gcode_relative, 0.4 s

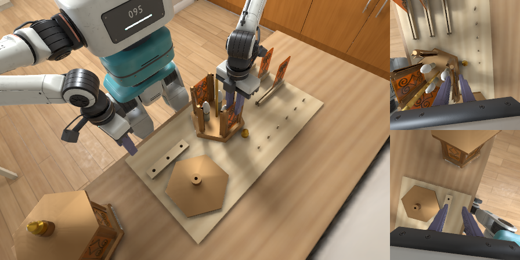R 372 -260 213, 0 0 -100, -98 -18 0, 44. L 478 100 164, 0 -1 -100, 100 5 0, 26. Base. Camera 763 -265 781, -43 29 -85, 66 75 -8

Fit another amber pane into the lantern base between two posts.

T2 G91 G1 X0.1 Y0.0 Z12.0
